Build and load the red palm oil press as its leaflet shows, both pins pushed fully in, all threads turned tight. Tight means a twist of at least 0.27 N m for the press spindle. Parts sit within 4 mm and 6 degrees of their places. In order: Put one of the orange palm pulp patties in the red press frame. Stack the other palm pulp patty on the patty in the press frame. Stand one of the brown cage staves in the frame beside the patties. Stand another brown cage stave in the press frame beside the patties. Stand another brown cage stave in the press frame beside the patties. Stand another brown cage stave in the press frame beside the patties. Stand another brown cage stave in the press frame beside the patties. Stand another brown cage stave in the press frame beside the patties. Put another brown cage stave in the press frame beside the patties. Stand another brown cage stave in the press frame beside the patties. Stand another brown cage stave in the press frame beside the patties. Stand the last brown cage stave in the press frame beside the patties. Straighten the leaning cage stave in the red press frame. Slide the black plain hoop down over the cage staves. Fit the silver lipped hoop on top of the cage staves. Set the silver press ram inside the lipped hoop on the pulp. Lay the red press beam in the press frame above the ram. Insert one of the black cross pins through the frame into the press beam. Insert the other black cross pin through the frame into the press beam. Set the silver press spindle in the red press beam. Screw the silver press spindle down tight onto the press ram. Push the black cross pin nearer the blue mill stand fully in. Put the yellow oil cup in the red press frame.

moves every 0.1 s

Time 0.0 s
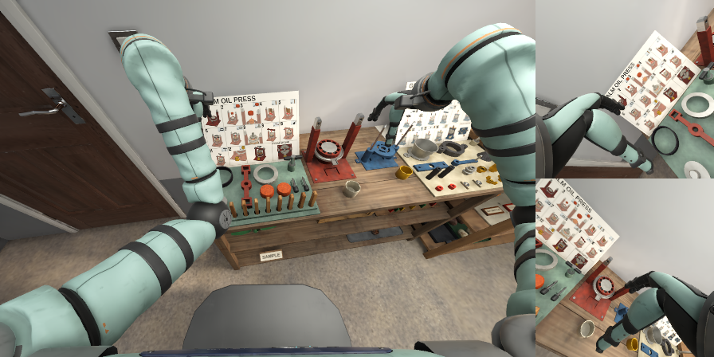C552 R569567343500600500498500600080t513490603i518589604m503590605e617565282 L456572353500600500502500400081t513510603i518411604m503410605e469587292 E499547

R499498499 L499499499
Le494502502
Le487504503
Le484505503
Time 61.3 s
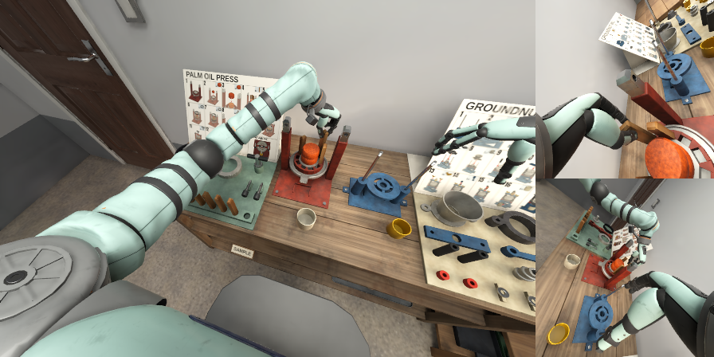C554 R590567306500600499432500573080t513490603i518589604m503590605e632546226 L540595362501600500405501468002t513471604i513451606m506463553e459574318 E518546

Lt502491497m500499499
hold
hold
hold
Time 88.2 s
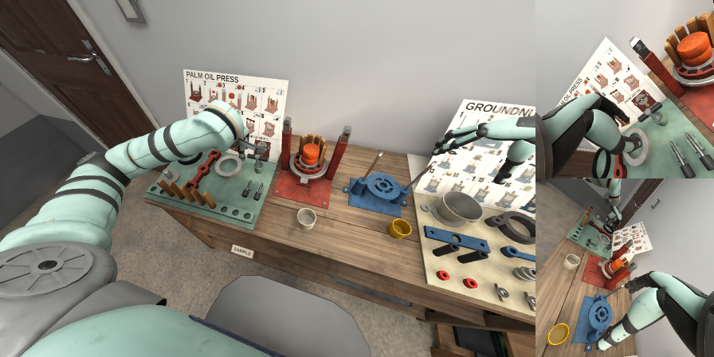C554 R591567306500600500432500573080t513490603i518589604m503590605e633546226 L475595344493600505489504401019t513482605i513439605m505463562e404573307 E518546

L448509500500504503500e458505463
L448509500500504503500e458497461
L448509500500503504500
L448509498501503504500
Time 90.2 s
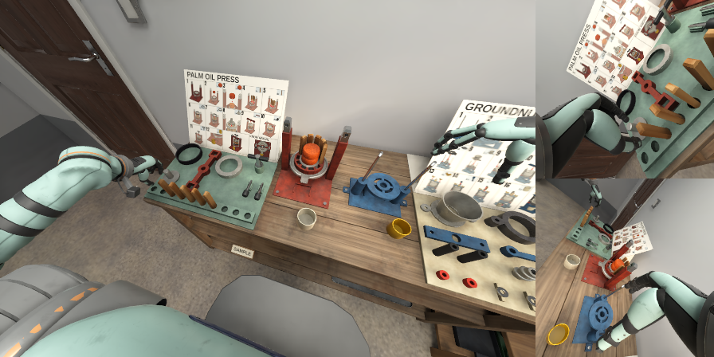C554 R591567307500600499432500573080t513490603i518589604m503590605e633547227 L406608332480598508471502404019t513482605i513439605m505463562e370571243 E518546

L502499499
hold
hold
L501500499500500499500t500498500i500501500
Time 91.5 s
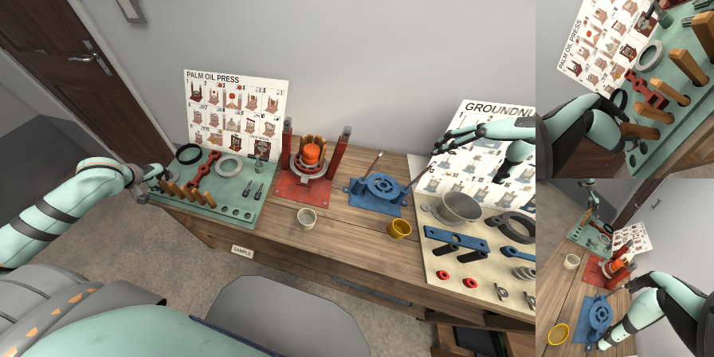C554 R591568307500600499432500573080t513490603i518589604m503590605e633547227 L408616332481598507470501405015t513480604i513441605m505463563e372575243 E518546

Lt500495500i499504500
Lt500495500i500505500
Lt500495500i500505500
Lt500496500i500505500
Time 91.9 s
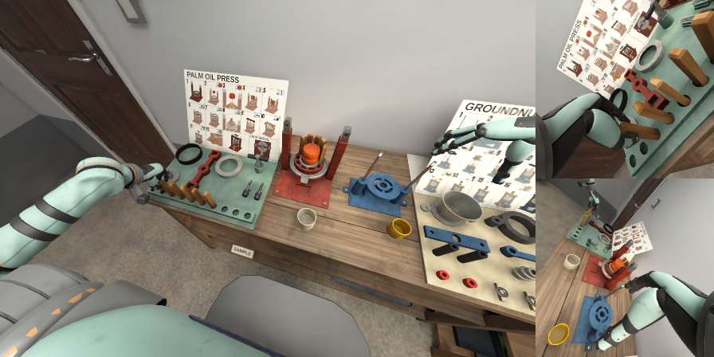C554 R591568307500600499432500573080t513490603i518589604m503590605e633547227 L408616332481598507470501405008t513475605i513446605m505463563e372575243 E518546

Lt500496500i500505500
Lt500498499i500503499
Lt501493497i502508497m500500498
Lt501488496i502512496m500500497
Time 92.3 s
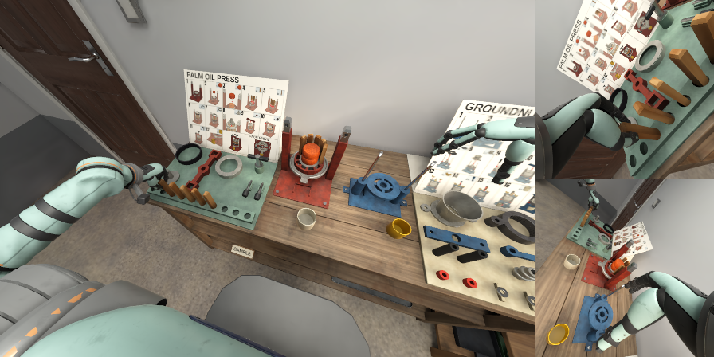C554 R591568307500600499432500573080t513490603i518589604m503590605e633547227 L408616332481598507470501405006t513474604i513448605m505463562e372575243 E518546

Lt501486496i502512496
L500496499m500500497
L500487499i502512496m500500497
L501478500
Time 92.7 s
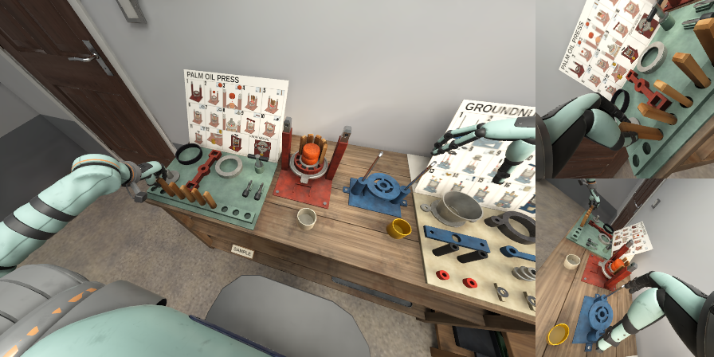C554 R591567307500600499432500573080t513490603i518589604m503590605e633546227 L408613332481598508470502405005t513473604i513448605m505463558e371574243 E518546

L504475505500504500500m500500497
L509476510500508500500
L520480515500511500500
L532483517501513500500m500500498
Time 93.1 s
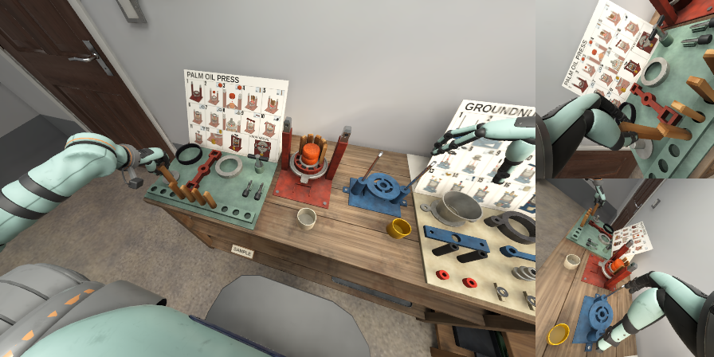C554 R591567307500600499432500573080t513490603i518589604m503590605e633547227 L415604338482598510457501410005t513473604i513448605m505463556e370566251 E518546

L541487512501514499500
L548490505500514499500e505489535
L550491500500514500500t502487496m500500498e508491536
L551492497500514499500e510494535
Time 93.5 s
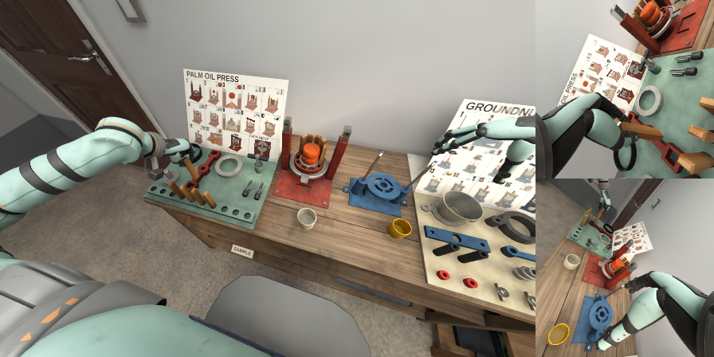C554 R591567307500600499432500573080t513490603i518589604m503590605e633546227 L435600340484598514439501421005t513473604i513448605m505463554e371561266 E518546

L551493496500514499500e513498536
L551494495500513499500e517506537
L552493495500513499500e520514537
L552493494500513498500
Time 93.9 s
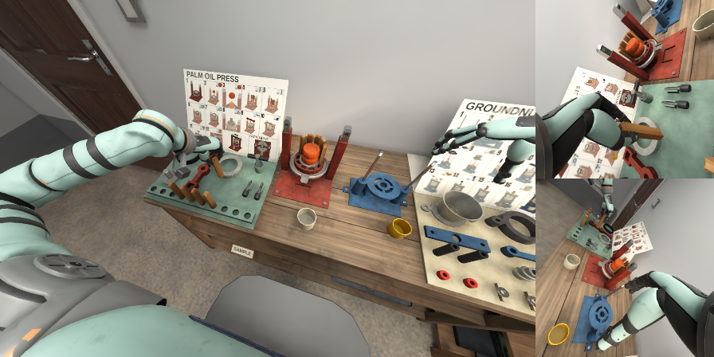C554 R591567306500600499432500573080t513490603i518589604m503590605e633546227 L458597339487598516425501434005t513473604i513448605m505463553e379562283 E518546

L552494493500513499500
L552494492500514499500
L552493491500514499500
L551493491500513499500e540518531
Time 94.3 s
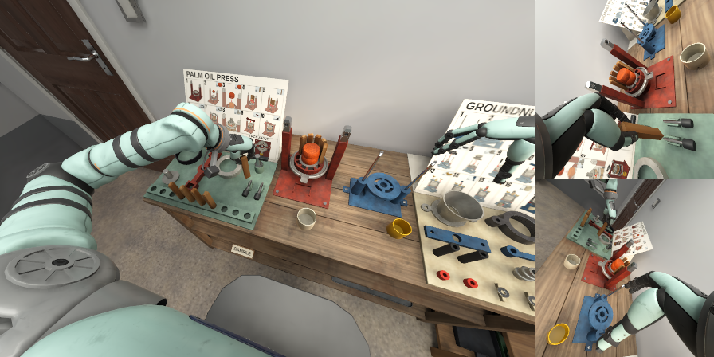C554 R591567306500600499432500573080t513490603i518589604m503590605e633546227 L481595337491598518413501450005t513473604i513448605m505463553e393569299 E518546

L551493492500513499500e543517528
L551494492500513499500
L551494492501513499500
L550493492501514499500
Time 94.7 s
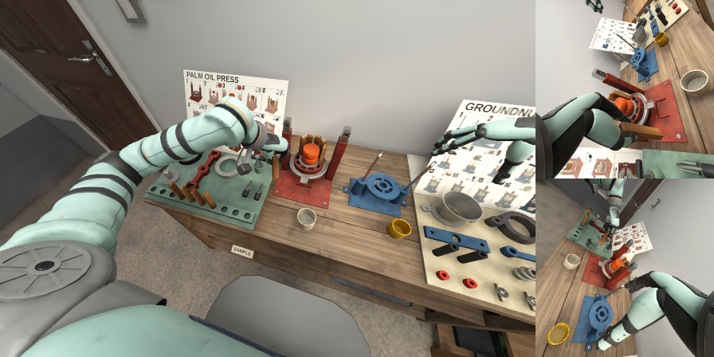C554 R591568306500600499432500573080t513490603i518589604m503590605e633546227 L504594334495598520405501469005t513473604i513448605m505463553e412574311 E518546

L550493493500514499500
L549495496500514499500e547506513
L546496500500514499500
L540498506500514499500
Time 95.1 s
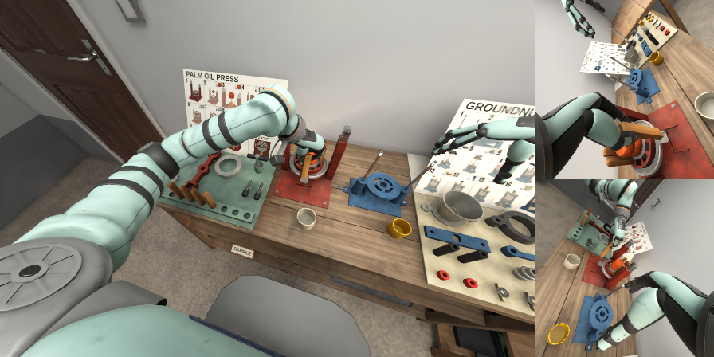C554 R590567306500600499432500573080t513490603i518589604m503590605e632546226 L525592334499598520401501490005t513473604i513448605m505463553e432575318 E518546

L526501514501511498500
L512504520501507498500
L503505524
L500505524
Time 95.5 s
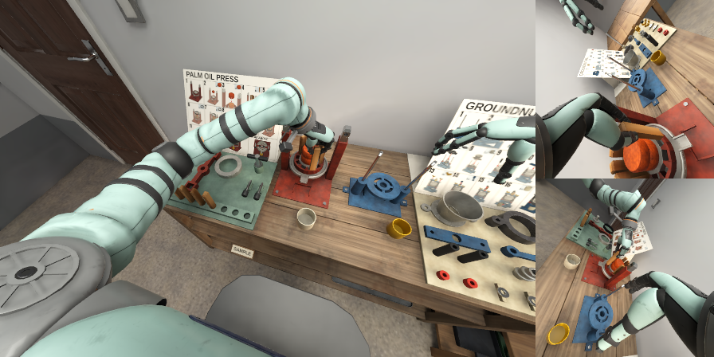C554 R590567306500600499432500573080t513490603i518589604m503590605e633546226 L531594343502598520400502499005t513473604i513448605m505463553e440575319 E518546

L499503515
hold
hold
hold
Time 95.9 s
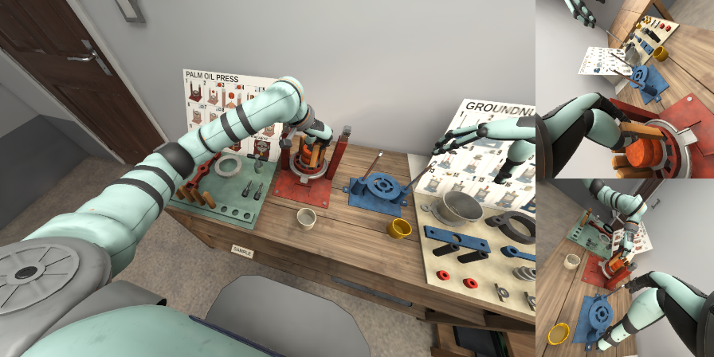C554 R590567306500600499432500573080t513490603i518589604m503590605e632546226 L531595346502598521400502499005t513473604i513448605m505463553e440575319 E518546

hold
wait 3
L498498500
hold
L498498499
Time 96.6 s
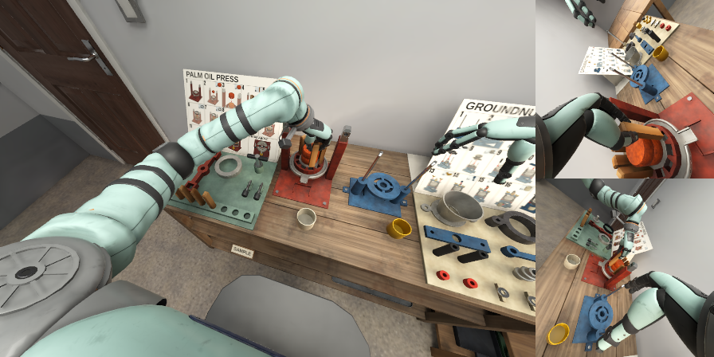C554 R590567306500600499432500573080t513490603i518589604m503590605e632546226 L530595346502598521400502499005t513473604i513448605m505463553e440575319 E518546

hold
Lt503487496m500499500
L499499500
L500502501501499500500
L500506501501498500500
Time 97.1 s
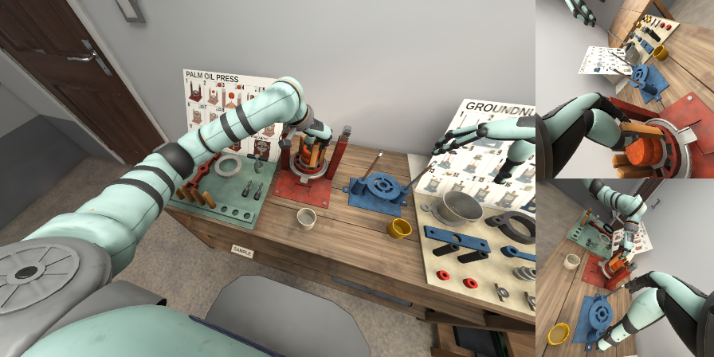C554 R590567306500600499432500573080t513490603i518589604m503590605e633546226 L531595346502598521400502498006t514473604i513448605m505462553e440576318 E518546

L500508500
L499510500
L499513500
L499515499
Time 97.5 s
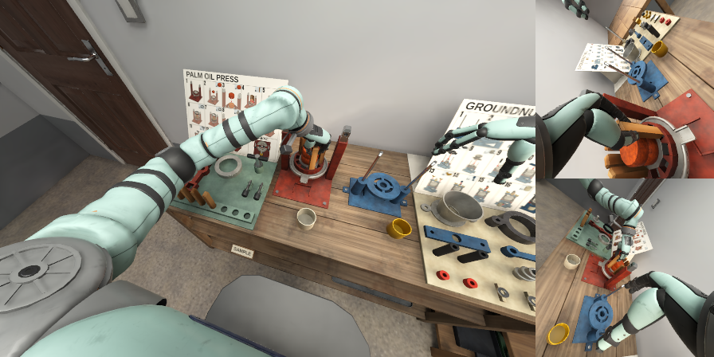C554 R590567306500600499432500573080t513490603i518589604m503590605e633546226 L531601347502598522400502497006t514473604i513448605m505462553e440579317 E518546

L498511499
Lt500488496
hold
L498507501500500501500
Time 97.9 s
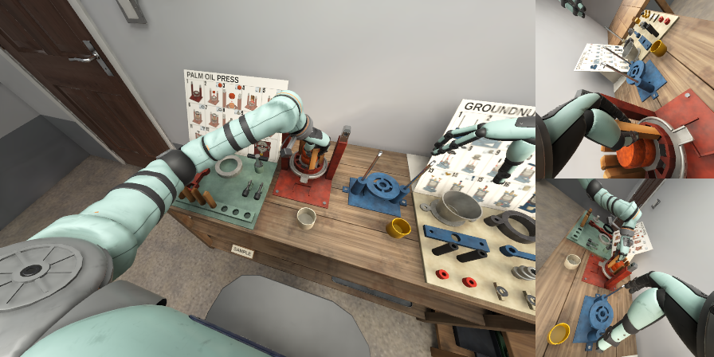C554 R591567307500600500432500573080t513490603i518589604m503590605e633547228 L531602347502597522400503497006t514474604i513448605m505461552e441580318 E518546

L498507501
Lt500490497i501509497m500501501
Lt500497499i500503499m500500501
Lt500501500i500499500
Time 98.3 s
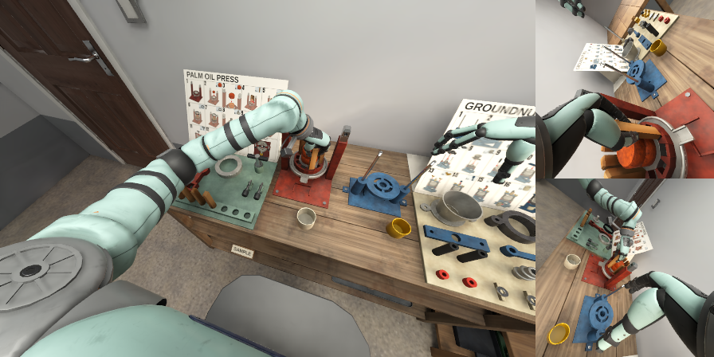C554 R591567307500600500432500573080t513490603i518589604m503590605e633546227 L531602347502597522400502497007t514474604i513448605m505461551e441579318 E518546

Lt500501500i500498500m500500501
Lt500501500i500498500
Lt500502500i500497500
Lt500504500i500496500
hold
